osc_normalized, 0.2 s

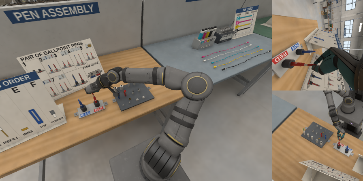R 492 157 139, 57 10 -82, 0 99 12, 0, tips 13 32 104, 13 48 105, 6 37 59. Base. Camera 10 124 614, 60 -29 -74, -44 -90 0

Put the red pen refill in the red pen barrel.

[0.004, -0.002, -0.087, 0.000, 0.000, 0.000, 0.99, 0.000, 0.000, 0.000, 0.000, 0.000, 0.000, 0.000, 0.000, 0.000, 0.000, 0.000, 0.000]
